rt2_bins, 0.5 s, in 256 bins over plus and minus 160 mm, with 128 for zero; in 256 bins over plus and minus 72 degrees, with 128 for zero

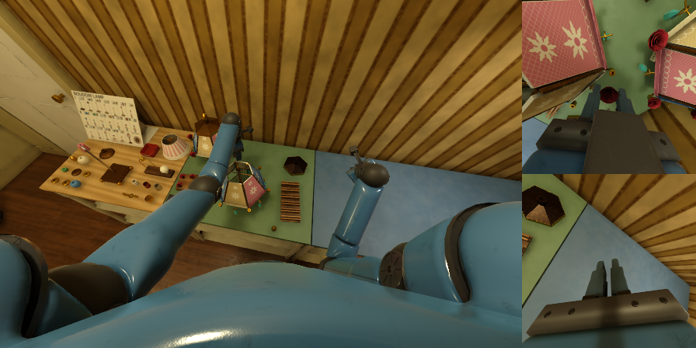R 489 -431 275, 60 -32 -74, 29 -77 57, 13. L 669 82 179, 2 1 -100, 92 38 2, 31. Base. Camera 100 -4 884, 54 -3 -84, -6 -100 0

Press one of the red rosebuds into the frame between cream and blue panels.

0 128 128 128 128 128 128 220 99 50 121 128 130 146 193 128 128 128
